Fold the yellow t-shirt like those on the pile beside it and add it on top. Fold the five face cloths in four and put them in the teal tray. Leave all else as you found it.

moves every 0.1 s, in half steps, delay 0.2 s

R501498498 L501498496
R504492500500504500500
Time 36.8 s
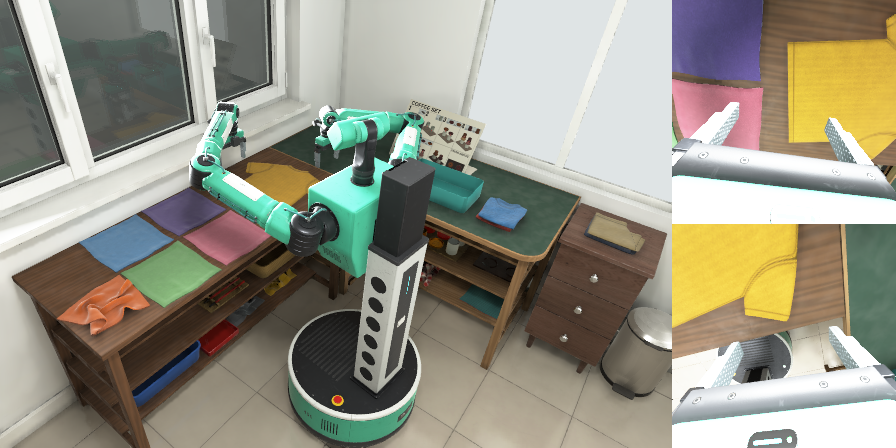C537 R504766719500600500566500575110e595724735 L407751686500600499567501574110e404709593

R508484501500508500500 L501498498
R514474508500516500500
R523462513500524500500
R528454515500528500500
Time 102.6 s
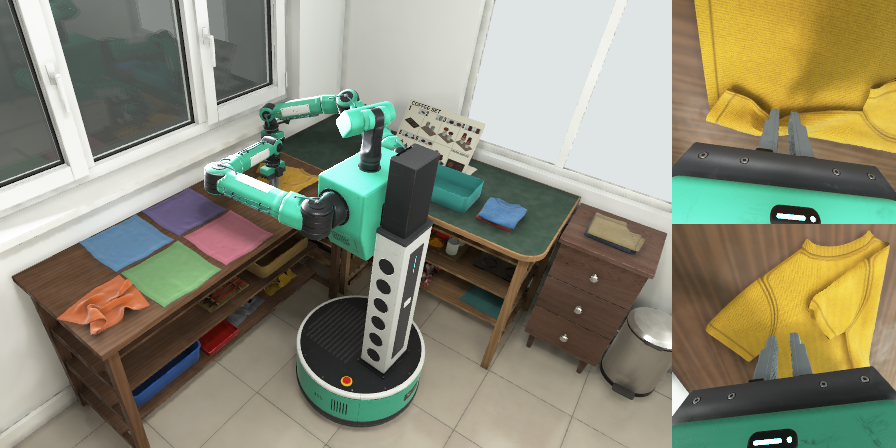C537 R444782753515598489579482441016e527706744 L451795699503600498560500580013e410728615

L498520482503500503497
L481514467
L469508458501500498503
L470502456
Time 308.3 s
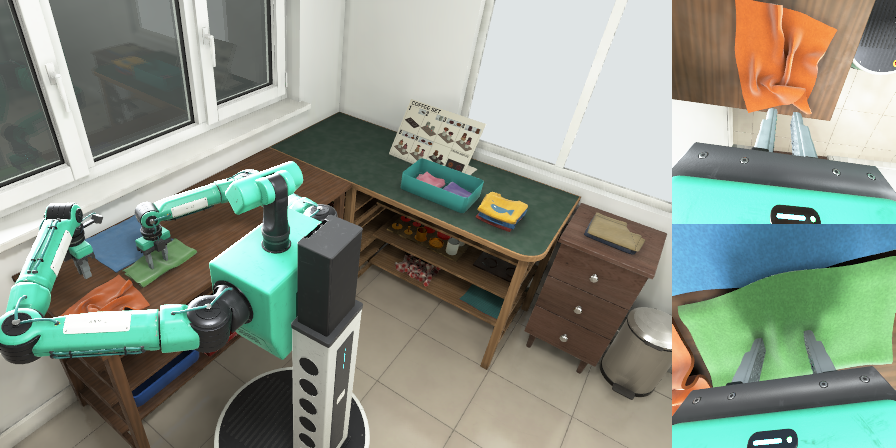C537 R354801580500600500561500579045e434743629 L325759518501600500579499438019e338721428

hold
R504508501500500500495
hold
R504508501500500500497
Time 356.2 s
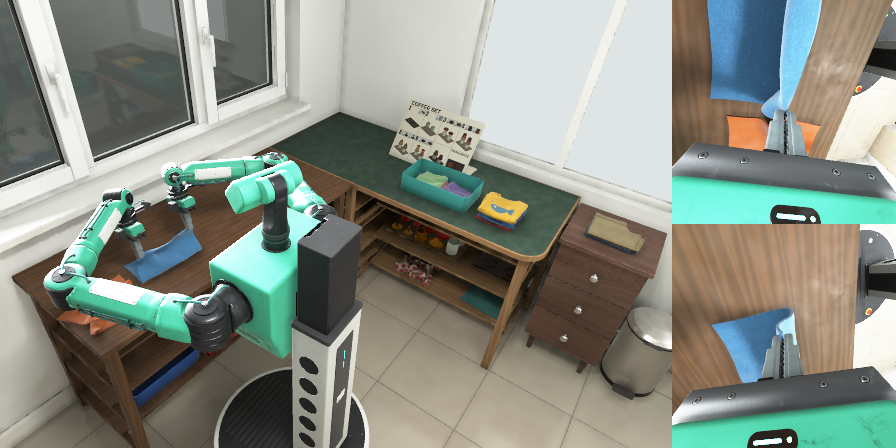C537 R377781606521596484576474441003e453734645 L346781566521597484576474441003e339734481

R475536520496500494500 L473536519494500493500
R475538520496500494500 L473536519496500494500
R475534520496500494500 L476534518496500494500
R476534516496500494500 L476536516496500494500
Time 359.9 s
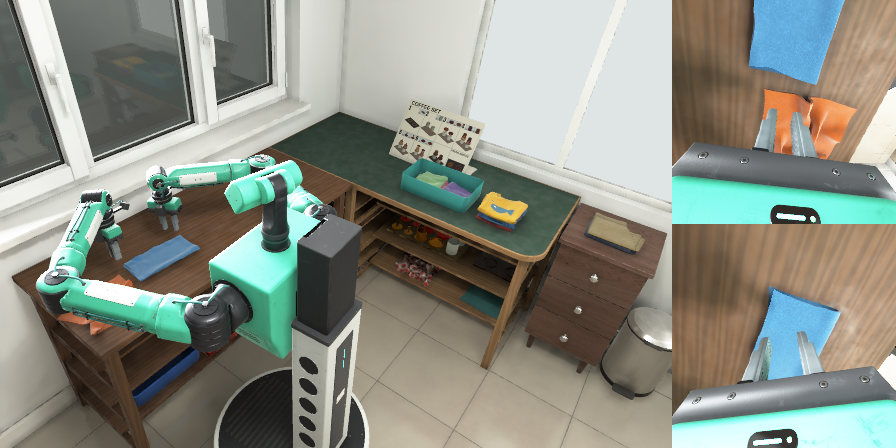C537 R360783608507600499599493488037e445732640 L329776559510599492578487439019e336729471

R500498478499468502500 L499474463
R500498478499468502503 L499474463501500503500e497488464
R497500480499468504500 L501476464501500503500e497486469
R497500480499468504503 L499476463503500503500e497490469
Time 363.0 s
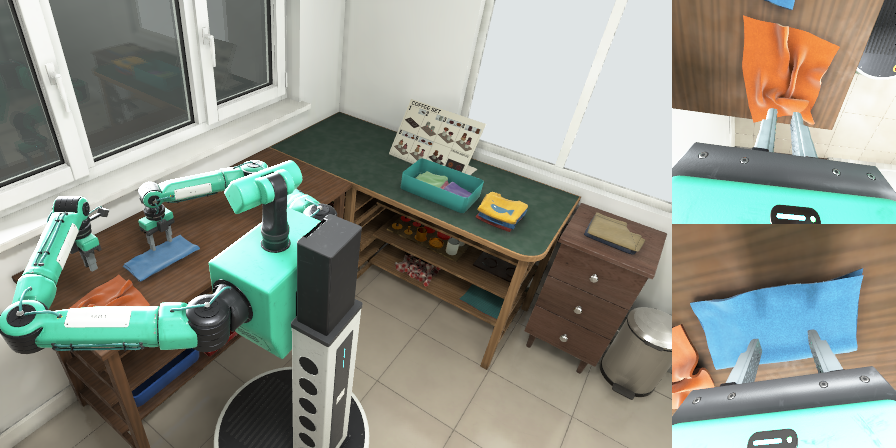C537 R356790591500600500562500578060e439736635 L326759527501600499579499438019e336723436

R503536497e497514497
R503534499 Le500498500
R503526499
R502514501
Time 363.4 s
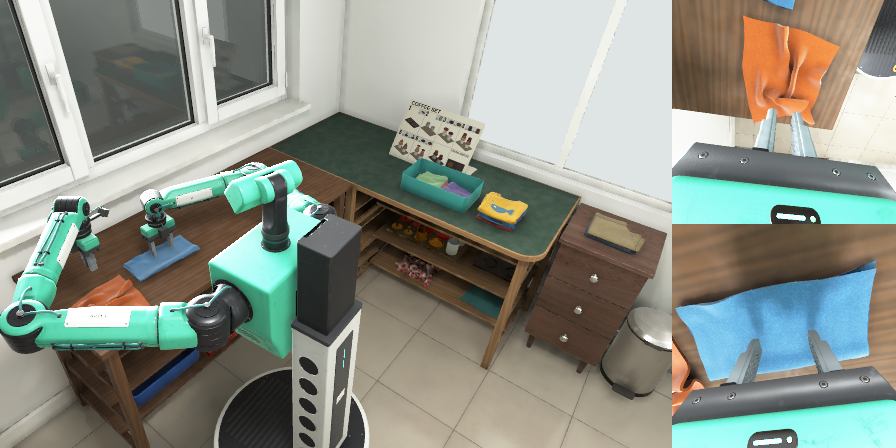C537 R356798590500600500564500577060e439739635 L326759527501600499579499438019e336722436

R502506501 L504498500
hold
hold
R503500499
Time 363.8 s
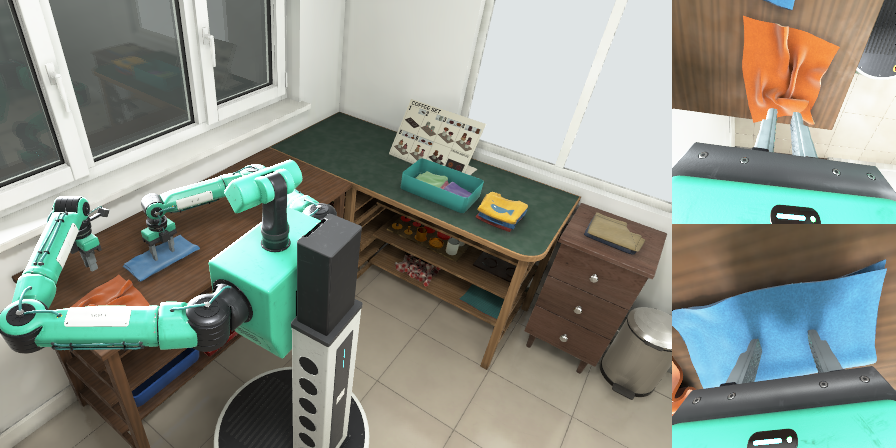C537 R356800590500600500564500577060e439740634 L326759527501600499579499438019e336722436

R503502499
R503506499
R502508501
R502508501
R502508501
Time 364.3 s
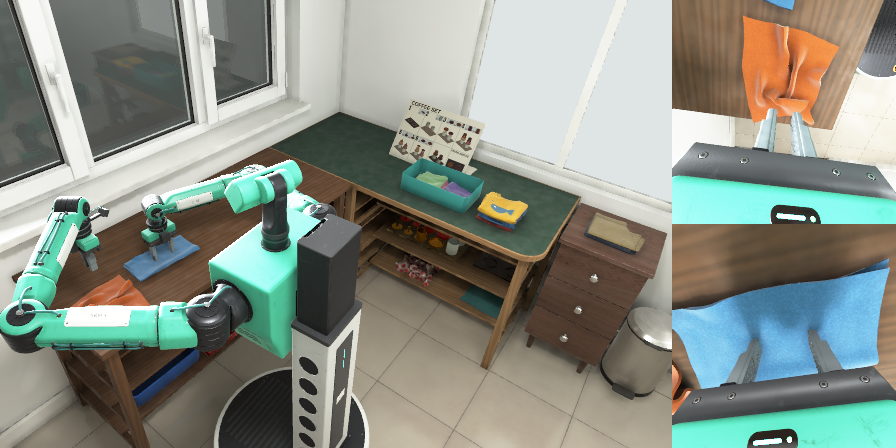C537 R356801590500600500564500577060e439741634 L326759527501600499579499438019e336722436

hold
hold
R502508501500500500495
hold
hold
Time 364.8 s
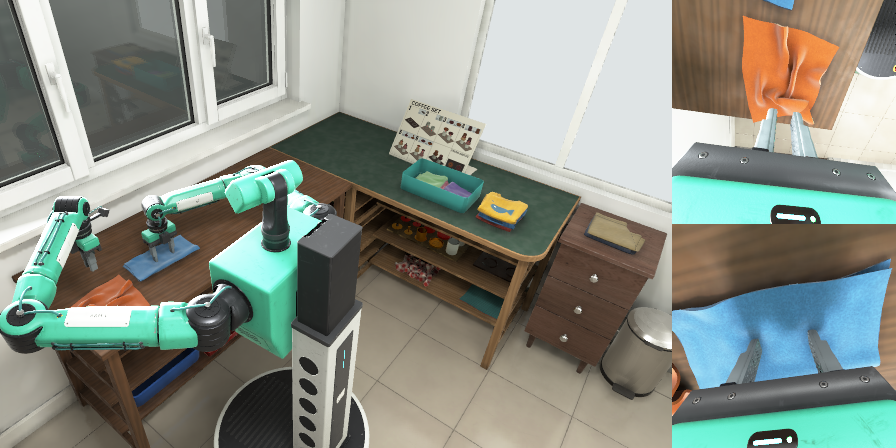C537 R356801590500600500564500577060e439741634 L326759527501600499579499438019e336722436

hold
R502506501500500500495
hold
R504508500500500500495
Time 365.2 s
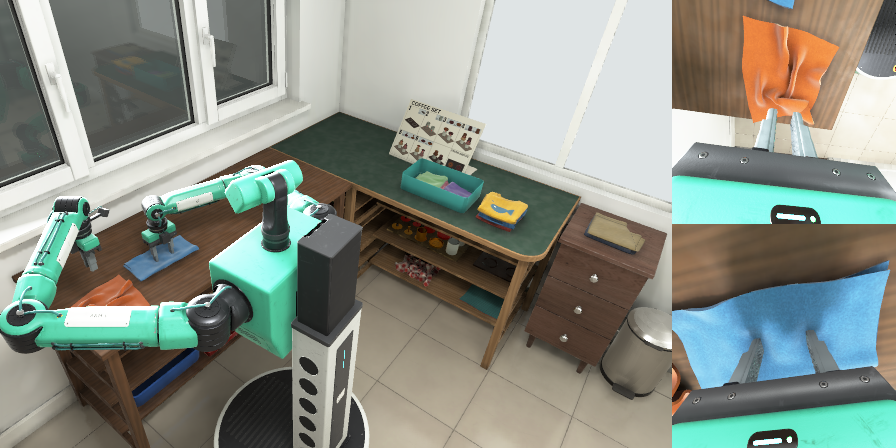C537 R356801590500600500564500577050e439741634 L326759527501600499579499438019e336722436

hold
R504506500500500500495
hold
R502508501500500500495
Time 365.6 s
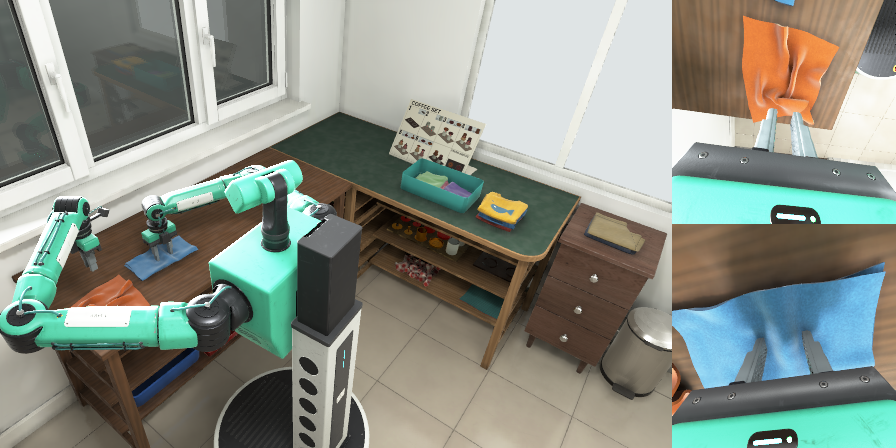C537 R356801590499600500564500577041e439741634 L326759527501600499579499438019e336722436

hold
R504508501500500500497
hold
R502506501501502498497
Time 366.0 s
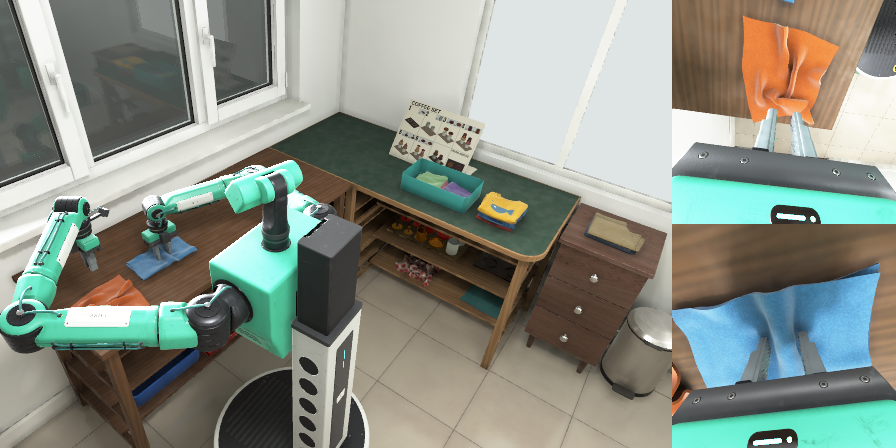C537 R356801590499600500564500577033e439741635 L326758527501600499579499438019e336722436

hold
R503508499500500500495
hold
R504508501500500500497
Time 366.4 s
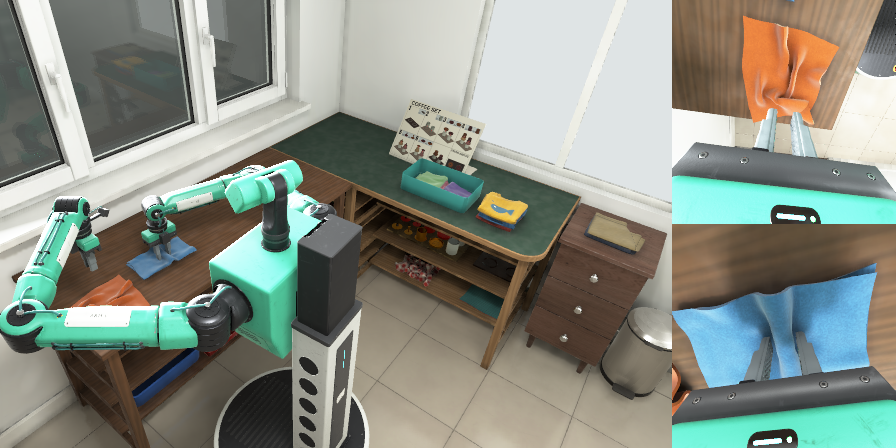C537 R356801590500600501565500576026e439741634 L326759527501600499579499438019e336722436

hold
R504508501500500500497
hold
R504508500500500500497
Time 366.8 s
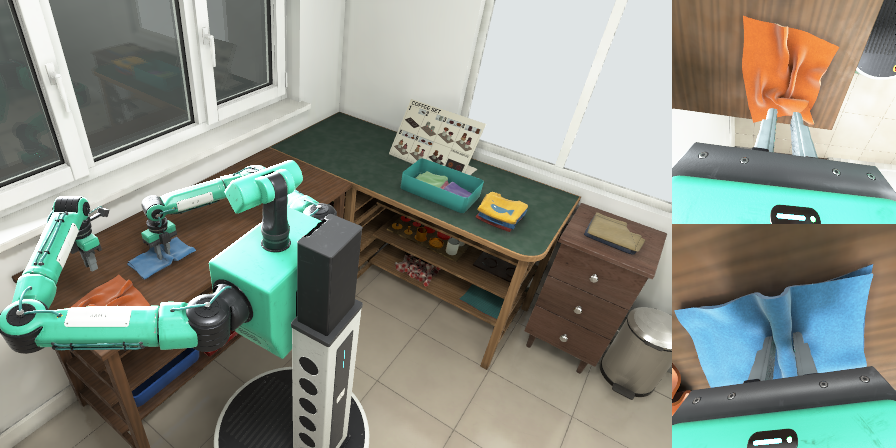C537 R356801590499600501565500576021e439741634 L326758527501600499579499438019e336722436

hold
R504508501499500497496
hold
R503508499500500500493
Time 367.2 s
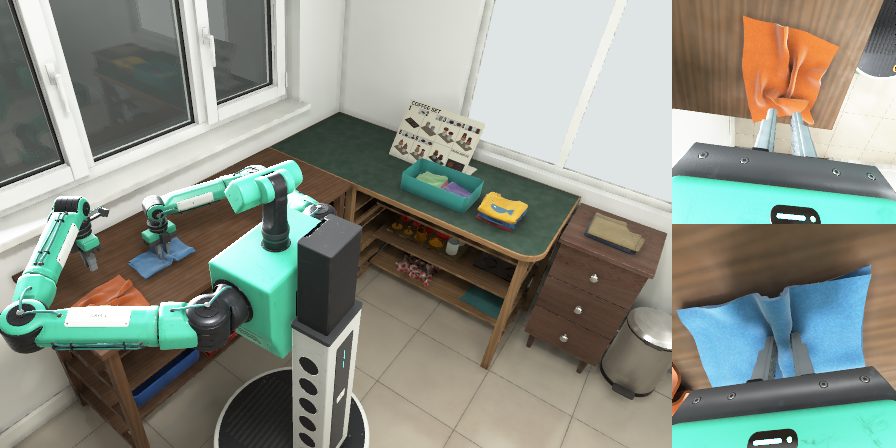C537 R356801590499600500565500576017e439741634 L326759527501600499579499438019e336722436

hold
R504508501500500500493
hold
R504508501501500498494
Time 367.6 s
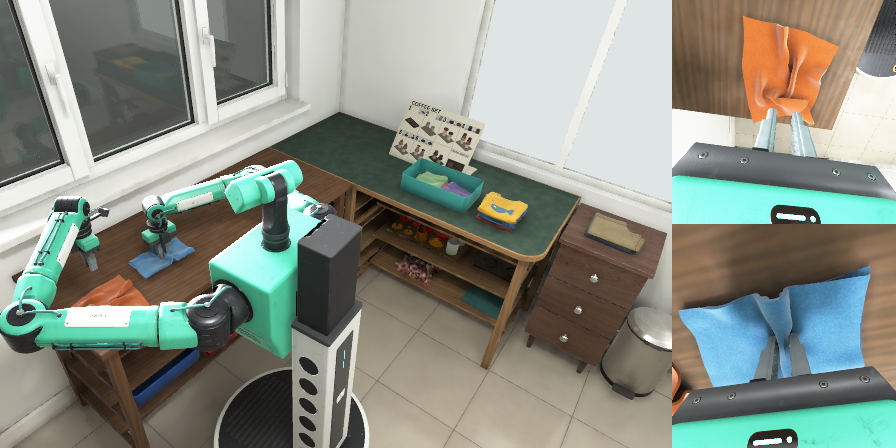C537 R356801590499600500565500576013e439741634 L326758527501600499579499438019e336722436

R504508501501500498494
R502508501500500500494
hold
hold
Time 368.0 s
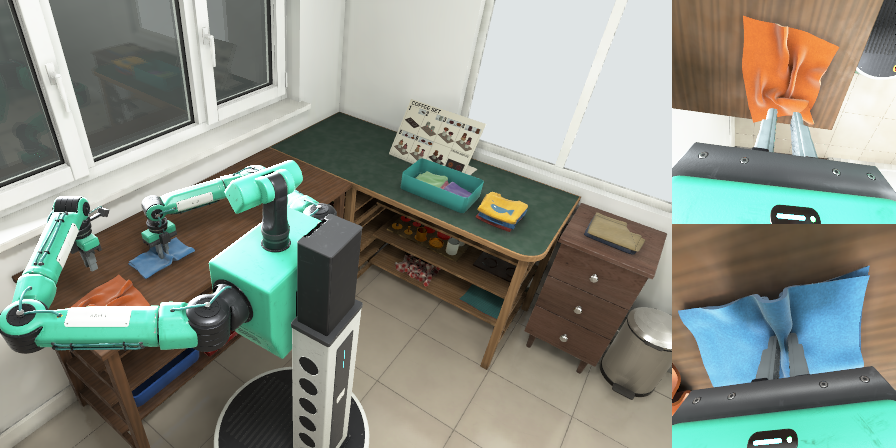C537 R356801590499600500565500576011e439741634 L326758527501600499579499438019e336722436

hold
R504496501
R504482501
R503462499
R503442499499500497495
R503430499499500497495
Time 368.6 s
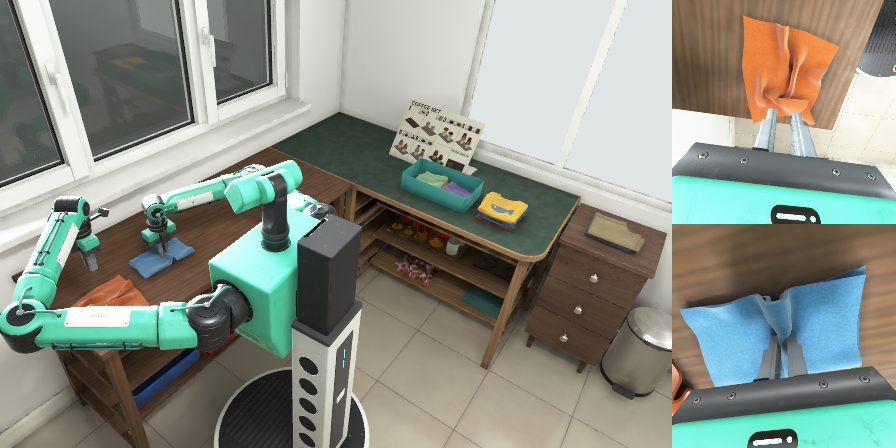C537 R356798590500600500565500576009e439739635 L326759527501600499579499438019e336722436

R504428500
R506428500
R509426504
R513430505
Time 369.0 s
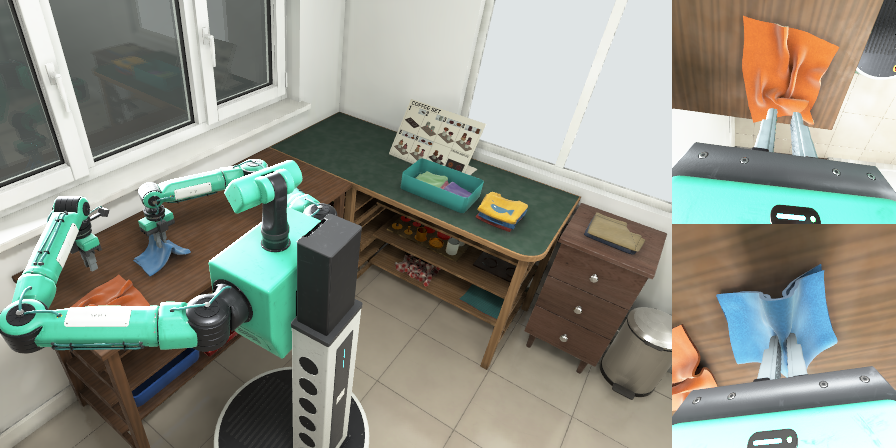C537 R356784590501600500565500576009e439732635 L326758527501600499579499438019e336722436

R517438507
R522448515500504500500
R529456524500506500500
R538462534500508500500
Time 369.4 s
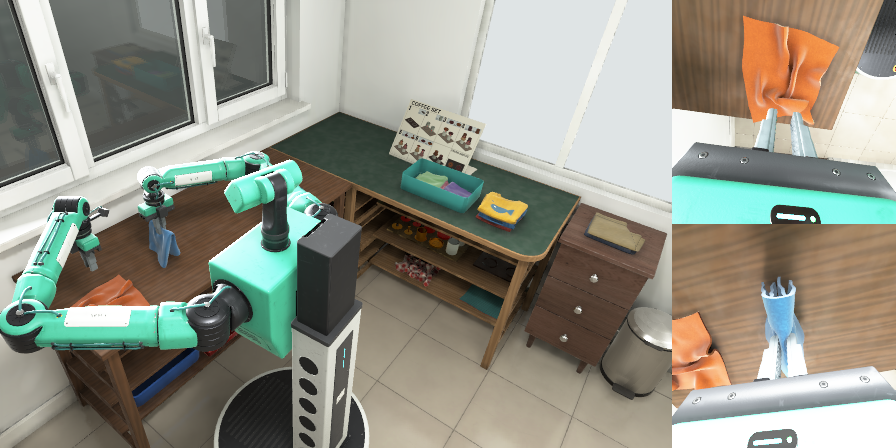C537 R359770591501600500565500576009e441725637 L326759527501600499579499438019e336722436

R546466542500508500500
R552468548500508500500
R552472553500508500500
R552478553500508500500
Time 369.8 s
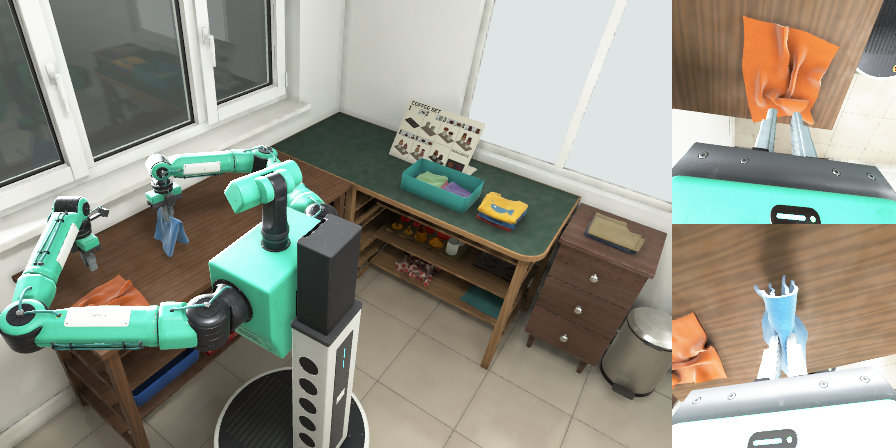C537 R367763599500600500569500573009e451722643 L326759527501600499579499438019e336722436

R551480550500508500500
R550482548500510500500
R546486546500510500500
R546486546501512498500
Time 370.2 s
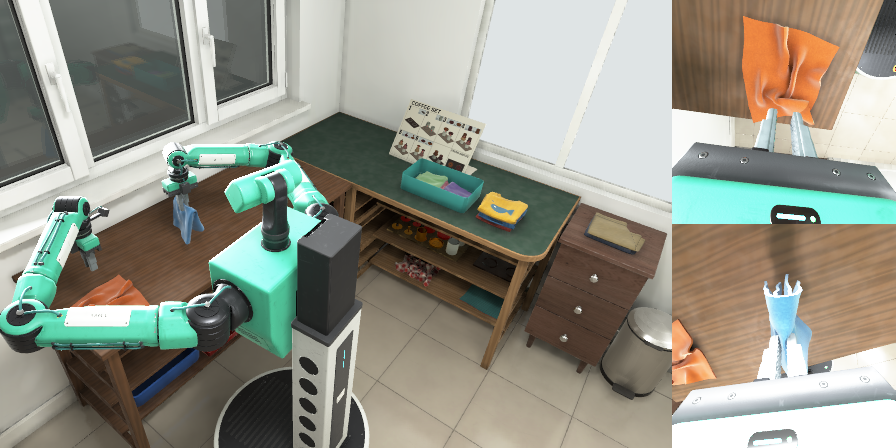C537 R380757612500600500574500568008e464722649 L326758527501600499579499438019e336722436

R547486549501512498500
R547488549500512500500
R548490547498512499500
R548490547500512500500
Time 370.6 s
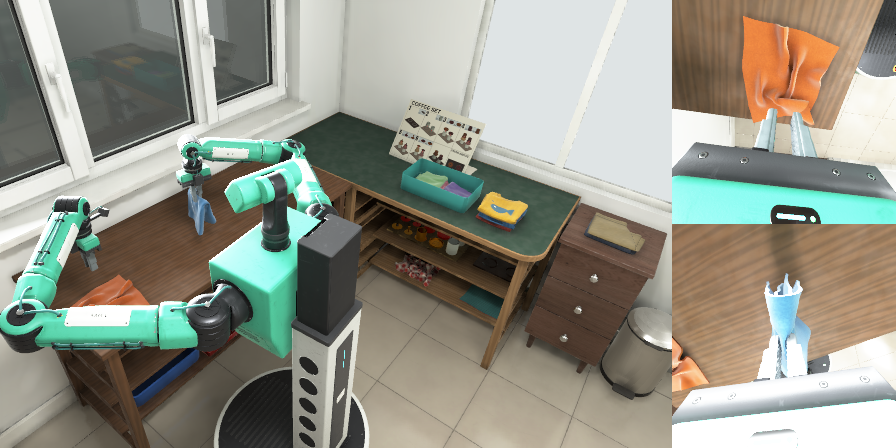C537 R388755621500600500578500562008e475722653 L326759527501600499579499438019e336722436

R547492549500512500500e554496510
R546494548500510500500
R541494542500510500500
R531496531501508498500
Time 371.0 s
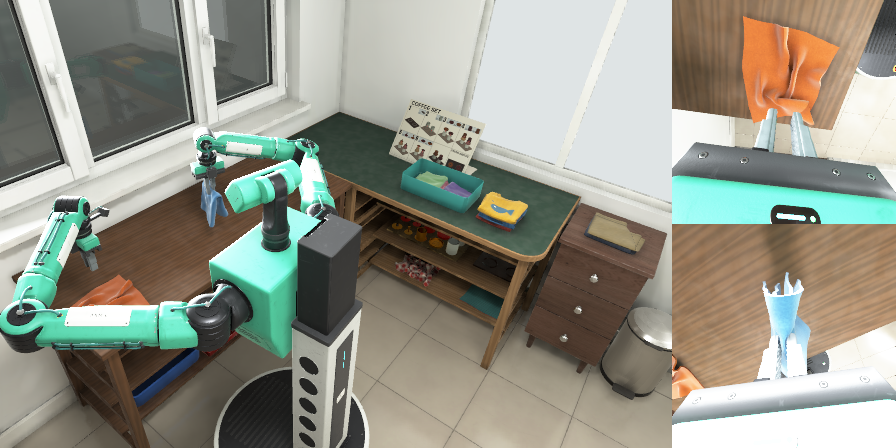C537 R398754632500600499583500555008e488722656 L326759527501600499579499438019e336722436

R522498521501506498500
hold
R504498501
hold
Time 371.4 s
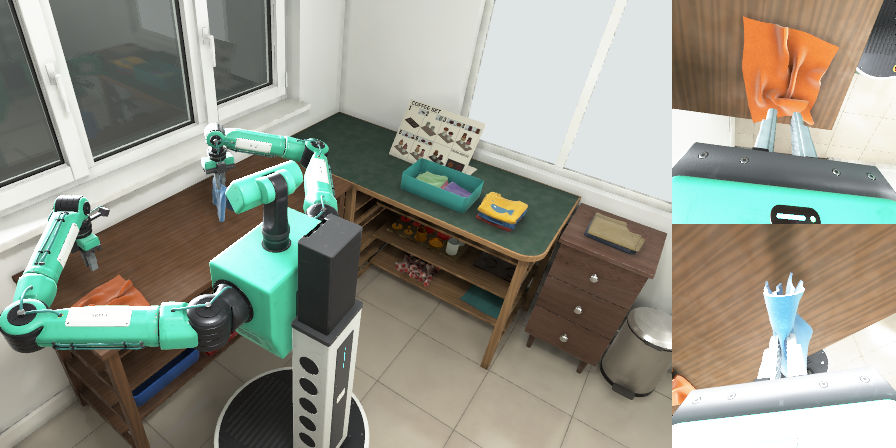C537 R404753638501600500586500551008e493722656 L326758527501600499579499438019e336722436

hold
hold
hold
hold
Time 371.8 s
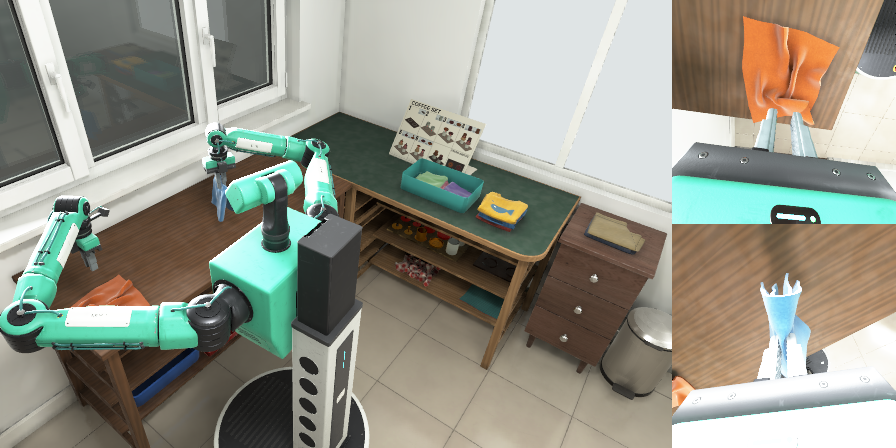C537 R404754639501600500586500551008e493722656 L326758527501600499579499438019e336722436

R500498496
hold
R501498498
hold
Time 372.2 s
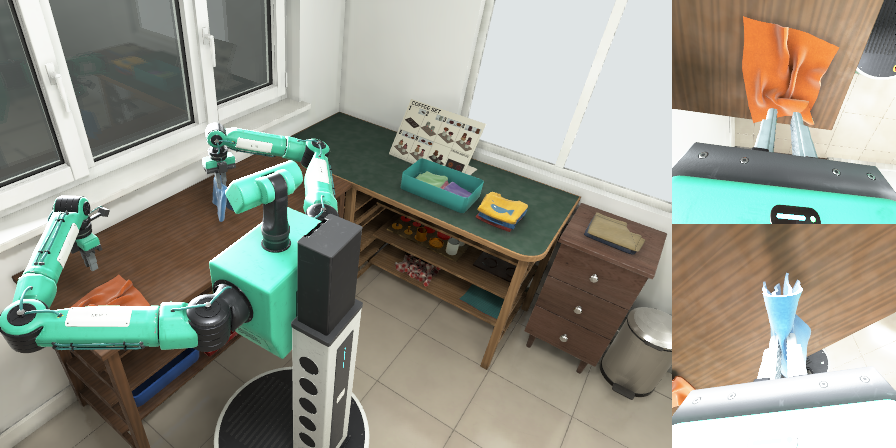C537 R404754638501600500586500551008e493722656 L326758527501600499579499438019e336722436

hold
hold
B499498500
B497489500
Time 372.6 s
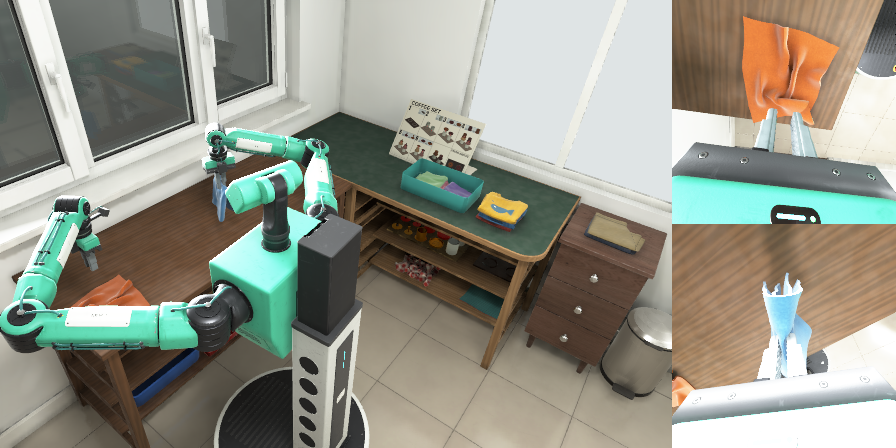C537 R404754638501600500586500551008e493722656 L326758527501600499579499438019e336722436

B494476500
B491464500
R509500506499502502500 L509496506499500502500 B489454500
B487446500
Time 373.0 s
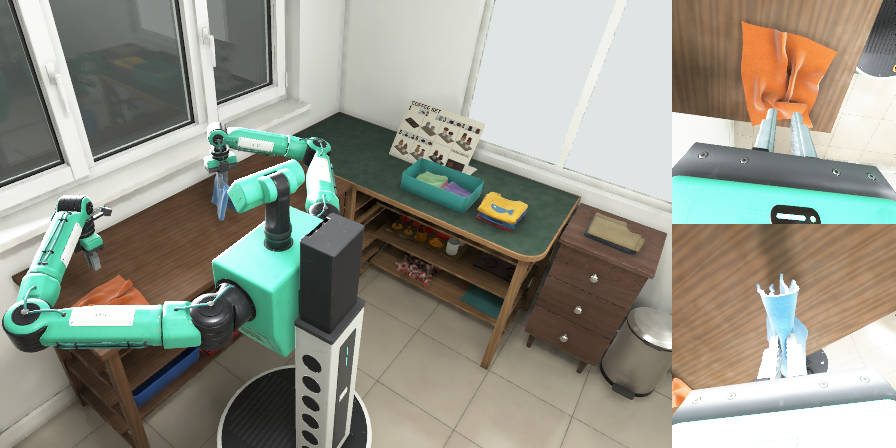C537 R409753642501600500586499551008e500722663 L331759531501600500579499438019e343722442

B485441500
L500498500 B485440500
B485442500
B486447499
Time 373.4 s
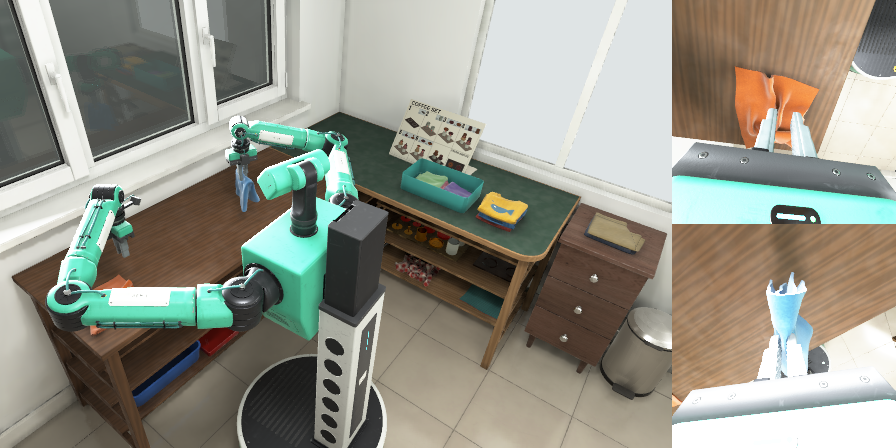C537 R427754660500600500586500551008e518722680 L349759549500600499579499438019e362722460

B488454499
B491464500
B495476500
hold
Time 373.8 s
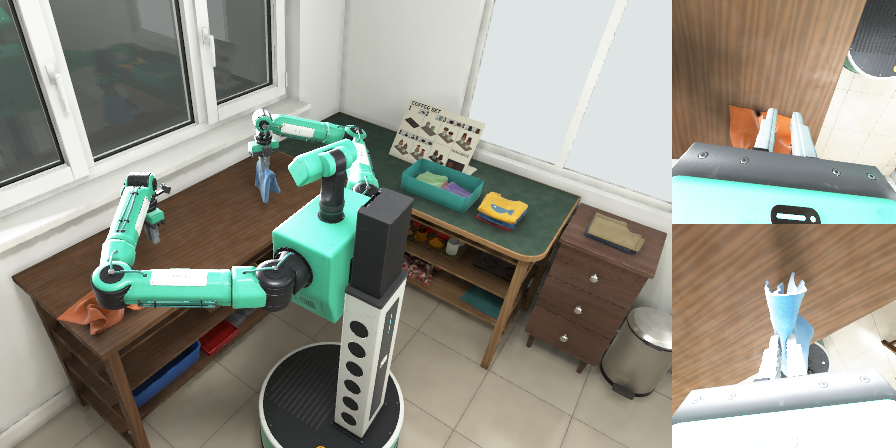C537 R444754676500600499586500551008e533722695 L366758565500600499579499438019e377722474

hold
R498496495
hold
hold
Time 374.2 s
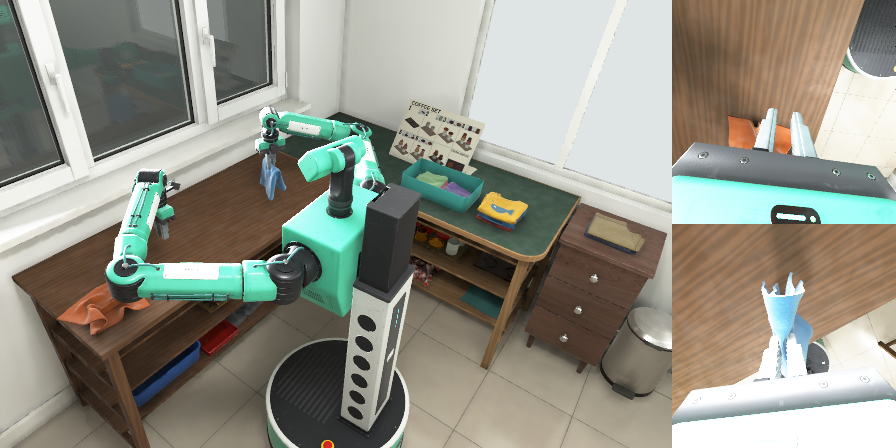C537 R446754678501600500586500551008e535722696 L368759567500600499579499438019e378722476

hold
hold
hold
hold
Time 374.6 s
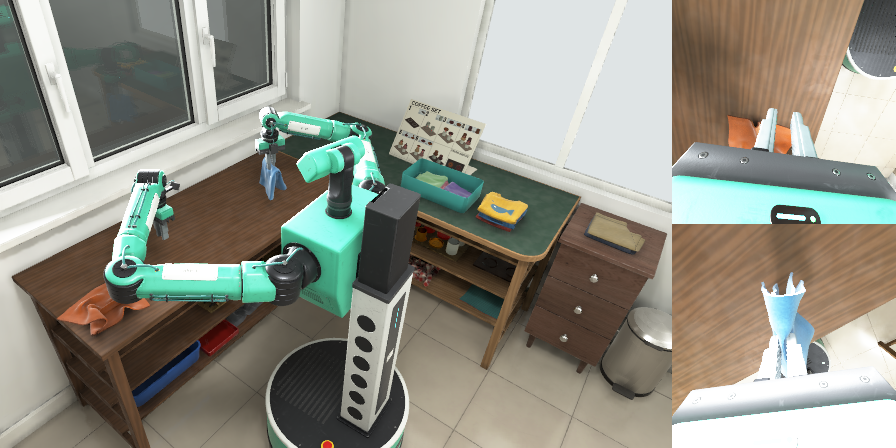C537 R447753679500600500586500551008e535722697 L369759568500600499579499438019e378722476

hold
hold
hold
hold
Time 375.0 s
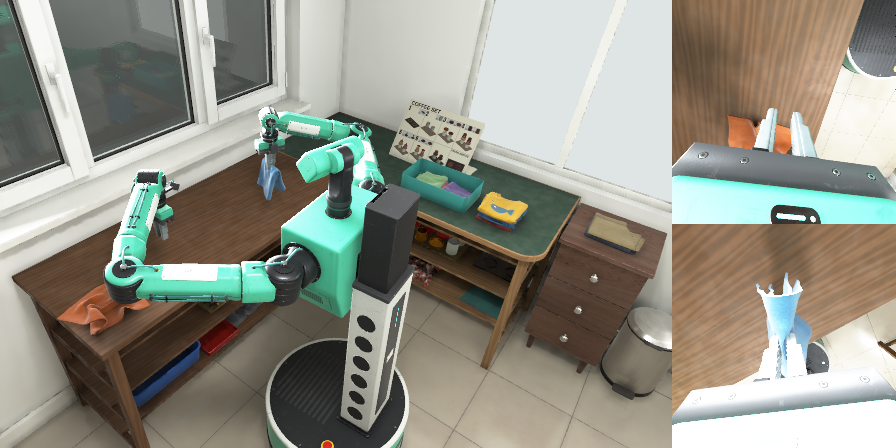C537 R446753679500600500586500551008e535722696 L369759568500600499579499438019e378722476

hold
hold
hold
hold
